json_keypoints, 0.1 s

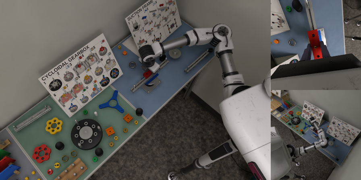R 659 215 152, 10 -23 -97, -93 -37 -1, 29. Base. Camera 79 569 1227, 41 -19 -89, -39 -92 1
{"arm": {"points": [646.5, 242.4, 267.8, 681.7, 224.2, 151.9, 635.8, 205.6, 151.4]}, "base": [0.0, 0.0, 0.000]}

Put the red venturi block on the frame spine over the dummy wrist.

{"arm": {"points": [646.3, 242.4, 264.0, 667.9, 218.8, 147.9, 649.4, 211.3, 147.7]}}
